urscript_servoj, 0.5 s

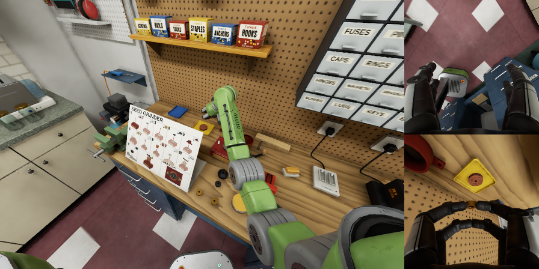R joints -5 30 46 47 37 -102 -65, 762 -118 161, 60 14 -79, -23 97 0, 13, tips 18 -15 131, 18 14 130, -18 6 130, -18 -6 130. L joints 78 7 85 23 114 155 -135, 179 668 99, 0 0 -100, 99 15 0, 126, tips 18 74 147, 18 -74 147, -18 -74 147, -18 74 147. Torso joints 673. Base. Head -6 44. Camera 115 -6 643, 71 -7 -70, -10 -99 0
servoj([-0.0814, 0.5194, 0.7998, 0.8213, 0.6481, -1.7889, -1.1421]) # right
rq_move(229) # right
set_thumb([0.018, -0.015, 0.131]) # right
set_index([0.018, 0.014, 0.130]) # right
set_middle([-0.018, 0.006, 0.130]) # right
set_ring([-0.018, -0.006, 0.130]) # right
servoj([1.3671, 0.1242, 1.4784, 0.4098, 1.9968, 2.6977, -2.3582]) # left
rq_move(0) # left
set_thumb([0.018, 0.074, 0.147]) # left
set_index([0.018, -0.074, 0.147]) # left
set_middle([-0.018, -0.074, 0.147]) # left
set_ring([-0.018, 0.074, 0.147]) # left
set_torso([0.673])
set_base([0.000, 0.000, 0.0000])
set_head([-0.1003, 0.7760])

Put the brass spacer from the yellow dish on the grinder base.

servoj([0.0265, 0.1940, 1.2082, 0.9970, 0.9850, -2.2034, -1.0230]) # right
rq_move(255) # right
set_thumb([0.018, -0.009, 0.128]) # right
set_index([0.018, 0.006, 0.126]) # right
set_middle([-0.018, -0.001, 0.126]) # right
set_ring([-0.018, 0.001, 0.126]) # right
servoj([1.3665, 0.1246, 1.4766, 0.4113, 1.9974, 2.6967, -2.3569]) # left
